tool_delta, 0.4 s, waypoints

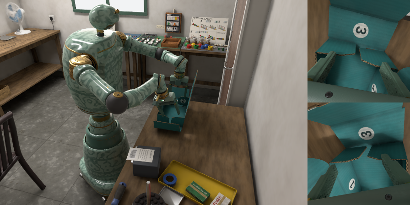R 90 700 1001, 34 94 1, -90 33 27, 83. L 152 708 1223, -4 99 -10, 97 1 -25, 83. Base. Camera 794, 0 53 85, 100 0 0

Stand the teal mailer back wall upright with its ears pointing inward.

R502503511502501500501 L501492513504500500499 B500500500
